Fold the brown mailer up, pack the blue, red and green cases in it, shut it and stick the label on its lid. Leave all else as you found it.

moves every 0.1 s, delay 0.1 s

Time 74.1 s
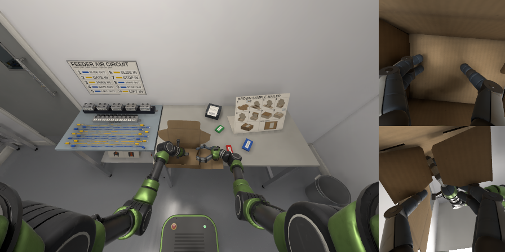C552 R515714357401511498500485401059t500462645i512538646m488538647e559656271 L481730363497594533600505495071t500545645i512456647m488457646e449658263 E500552

R489492498 L498512498
R492480497
R501471496502500499500t500499500 L498511498499500501500t500501501m500500501
R511473493510497492500
R518482491519493485500
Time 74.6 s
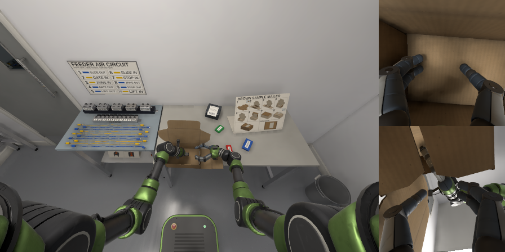C552 R513708356401512498500487401060t500461645i512538646m488538647e558657267 L481730364498594533600504494071t500544645i512456647m488456646e448658264 E500552

R521493491527490480500
R521501492530488477500 Lm500500502
R520506492532487476500
R519508492532487475500 Lt500502501
R520509491532486475500
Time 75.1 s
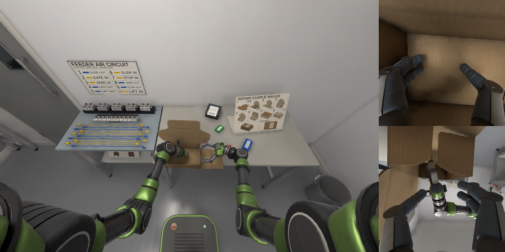C552 R522707353409542495516523404060t500461645i512538646m488538647e558659260 L481730364498594533600504495071t500544645i512456647m488456646e448658264 E500552

R520508491531486474500 Lt500502502
R520508491531485474500
R520509490530485474500
R520509490530484475500
R520509489530483475500
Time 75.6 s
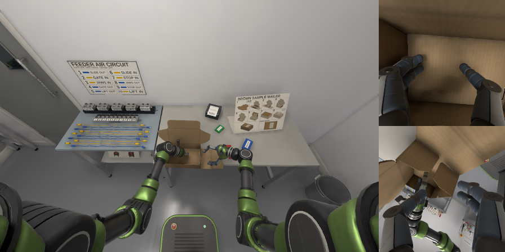C552 R531711349431572504548550427060t500461645i512538646m488538647e557660253 L481730364498594533600504494071t500544646i512456647m488456647e448658264 E500552

R520508489530483475500 Lt500503500
R520508489529482474500
R520509489529482474500 Lm500499501
R520508489528481475500
R520509488528480475500
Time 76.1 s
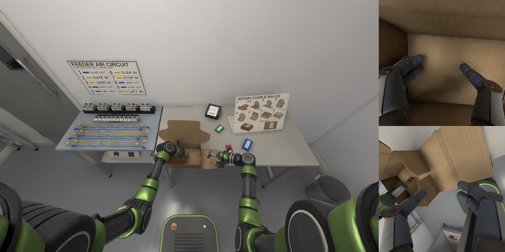C552 R540715344457587525580549465060t500461645i512538646m488538647e555660244 L481730364498594533600504495071t500545646i512456647m488456647e448658264 E500552

R520509489528480475500
R520509489528479475500
R521509489528479475500 Lt500503500
R521509489528478475500
R521508490527478475500
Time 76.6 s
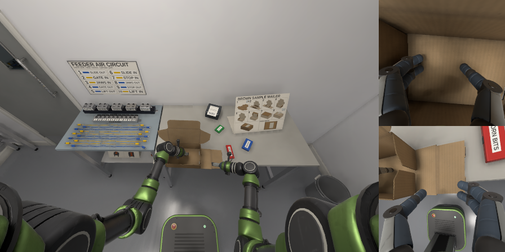C552 R549718340477583551597523507060t500461645i512538646m488538647e551659235 L481730364498594533600504495071t500545645i512456647m488456647e448658265 E500552

R521509490527478475500 Lm500498501
R522509489527478475500
R522509488526478475500 Lt500503501
R521509488524479476500
R515506491517485482500
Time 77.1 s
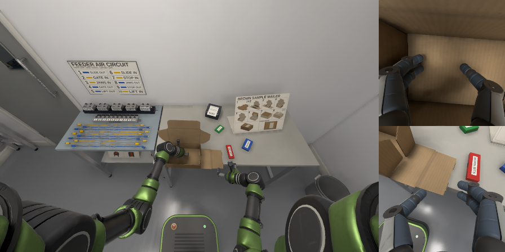C552 R559722336483563576589476540060t500461645i512538646m488538647e546658228 L481730364498594533600504495071t500545645i512456647m488456647e448658265 E500552

hold
R503501499
R501500501501499498500
Lt500504500
Lm500497501
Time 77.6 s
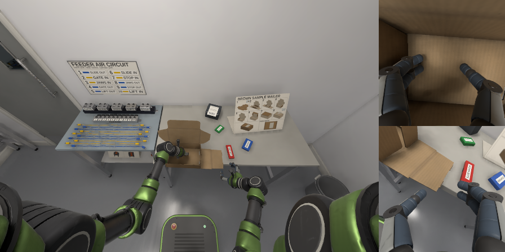C552 R561722334483558579583465544060t500461645i512538646m488538647e544658227 L481730364498594533600504495071t500545646i512456647m488456647e448658265 E500552

hold
R500508502503499499500t500501500i500499500m500499500 Lt500504501
R499521504508496497500t500509499i500493500m500493499
R498531508512494494500t500503500i500497500m500497500
R497535513514493493500t500508499i500493499m500493499
R496529520512495494500t500518496i500485498m500485498
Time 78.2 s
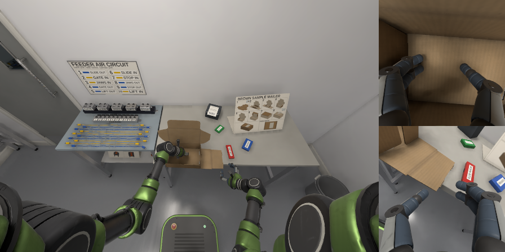C552 R561727335482553583580459544051t500466645i512534646m488534646e545658228 L481730364498594533600504495071t500545646i512456647m488457647e449658265 E500552

R496518528t500504500i500497500m500497500
R497502527501501502500t500494502i500504501m500504501
R497484519494506510500t500488503 Lm500496501
R497472510488511516500t500493501
R494468504484514519500
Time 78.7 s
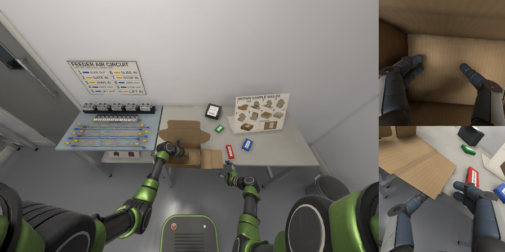C552 R560733344481546587579454542047t500468645i512531646m488531646e550659235 L481730364498594533600504495071t500545646i512456647m488456647e448658264 E500552

R492470503483516519500
R490474503482516518500
R488478504482515519500 Lt500505500
R488483503481513520500
R488487503481511522500t500501500
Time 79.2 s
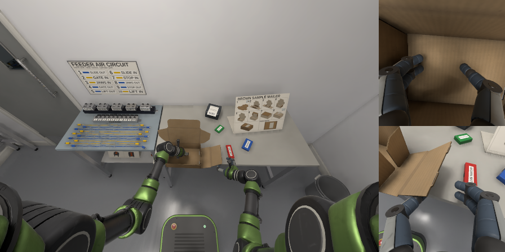C552 R556721345484563576595489529051t500465645i512533646m488533646e550659233 L481730364498594533600504495071t500545646i512456647m488456646e448658265 E500552

R489491503482509523500
R490493503482507524500
R490495503482506524500t500501500
R490496503482505525500
R489496503483505525500 Lm500495501
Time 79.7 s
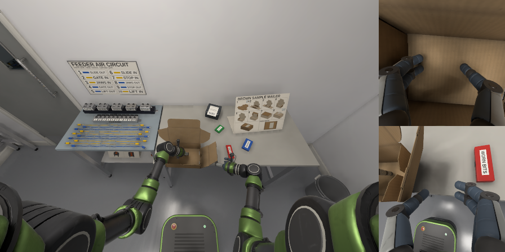C552 R552717346470574561595526516050t500466645i512533646m488533646e552660239 L481730364498594533600504495071t500545645i512456647m488456646e448658265 E500552

R486495504483505525500
R482493505483505524500
R476489507486505518500
R469484509491504509500t500499500 Lt500505501
R462481511495503500500
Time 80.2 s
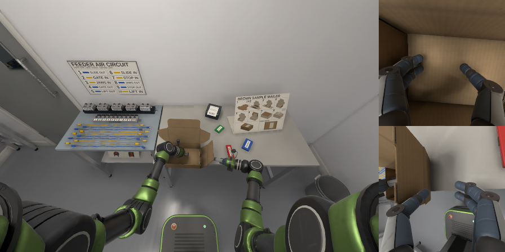C552 R546715347451573548583556501049t500467645i512533646m488533646e555660245 L481730364498594533600504495071t500545645i512456647m488456646e448658264 E500552

R458481513499502493500
R456484515502503490500
R455488516505503490500
R455496518507504490500
R457505520509505489500 Lt500506500
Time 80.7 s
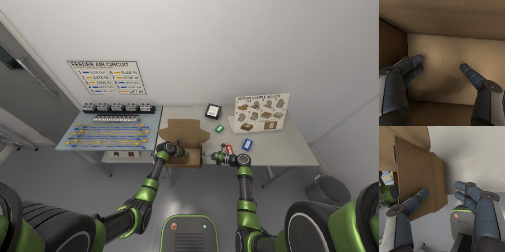C552 R528708353459577549587549496049t500467645i512533646m488533646e555660241 L481730364498594533600504495071t500545646i512456647m488456647e448658265 E500552

R463516522511505487500 Lm500495501
R470526523514506485500t500496501
R481533523515506482500t500496501
R491537520515505479500
R500534516513504476500
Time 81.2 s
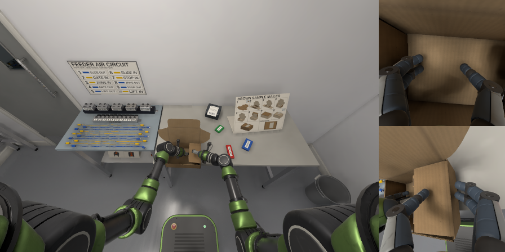C552 R516714361477575562594533496051t500465646i512533646m488533646e555660242 L481730364498594533600504495071t500545645i512456647m488456647e448658265 E500552

R506526512510504473500 Lm500494501
R512518510506507472500
R518512510503512473500t500501500
R518507509501513479500t500502500
Rt500503500 Lt500505501
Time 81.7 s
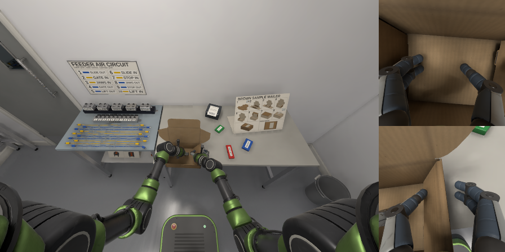C552 R519724366509569572599498490053t500463646i512533646m488533647e555660246 L481730364498594533600504495072t500545645i512456647m488457647e449658265 E500552

R507501504500505494500t500504500 Lm500493501
Rt500505500
hold
Rt500507499
Lm500492501
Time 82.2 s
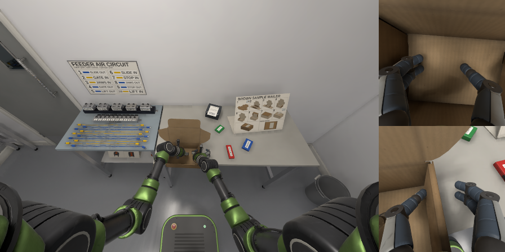C552 R523725367522567571598487482054t500462646i512533646m488533647e555660247 L482730364498594533600504495072t500545646i512456647m488457647e449658265 E500552

R502502502t500502499i500496500m500496500
R501504502t500501499m500495500
R501507502t500501500i500495500m500495500
R501507502t500501500i500495500m500495500 Lt500505500
Rt500500501i500496500m500495500
Ri500496500m500495500 Lm500492500
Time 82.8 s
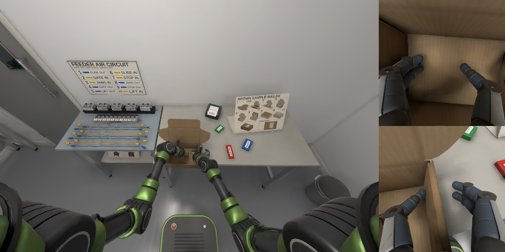C552 R522726368522566571597487482050t500461645i512527646m488527647e554660248 L481730364498594533600504495072t500545646i512456647m488457647e449658265 E500552

Ri500496500m500495500
Rt500500499i500496500m500495500
Ri500496500m500495500 Lm500492501
Ri500496500m500495500
Ri500496500m500495500
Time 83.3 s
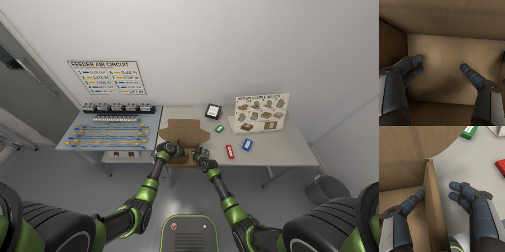C552 R523727368522567571597487482046t500458645i512522646m488519647e554660248 L482730364498594533600504495071t500545645i512456647m488456646e449658264 E500552

Rt500501500i500496500m500495500
Ri500496500m500495500
Ri500496500m500495500
Ri500496500m500495500
Ri500496500m500495500
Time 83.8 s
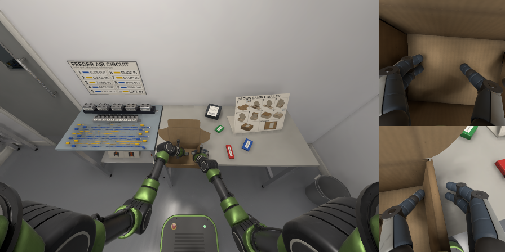C552 R523727368522567571597487482039t500458645i512516646m488512647e554660248 L481730364498594533600504495071t500545645i512456647m488456646e449658264 E500552

Ri500496500m500495500
Ri500496500m500495500 Lm500491501
Ri500496500m500495500
Ri500496500
Ri500496501
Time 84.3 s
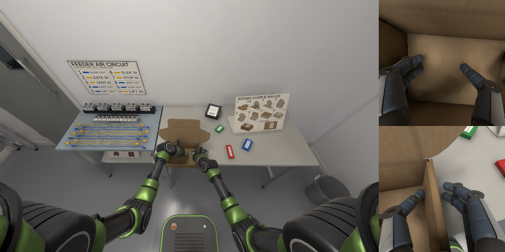C552 R523727368522567571597487482033t500458645i512510646m488505647e554660248 L481730364498594533600504495071t500545645i512456647m488456646e449658264 E500552

Ri500495501
Ri500499500 Lt500506500
Rt500507500i500497498m500495498
Rt500516498i500492495m500489495
Rt500525495i500486492m500484491
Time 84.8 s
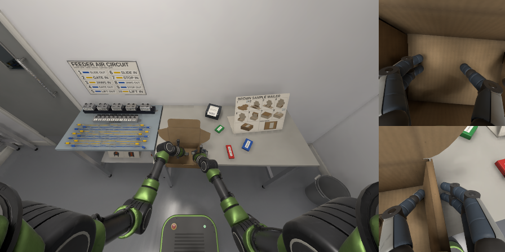C552 R523727368522567571597487482028t500459645i512505646m488502646e554660248 L481730364498594533600504495072t500545645i512456647m488456646e449658264 E500552

Rt500525495i500487493
Rt500524494i500490495m500485492
Ri500490496m500484493
Rt500519495i500489496m500485493
Ri500488495m500485492
